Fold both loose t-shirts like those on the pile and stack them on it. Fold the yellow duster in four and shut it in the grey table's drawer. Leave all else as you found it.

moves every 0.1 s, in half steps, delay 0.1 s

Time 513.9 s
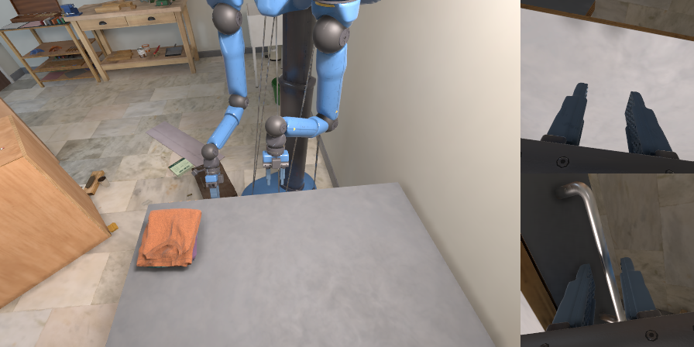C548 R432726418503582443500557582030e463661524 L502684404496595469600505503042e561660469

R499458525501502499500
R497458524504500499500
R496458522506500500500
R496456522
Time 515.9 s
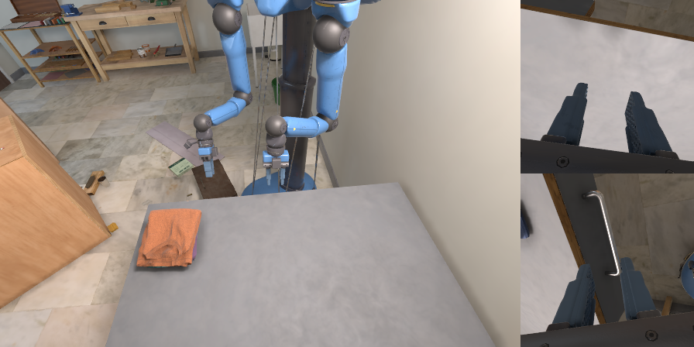C548 R430699432503586450501550586030e467660531 L502684404496595469600505503042e561660469

done
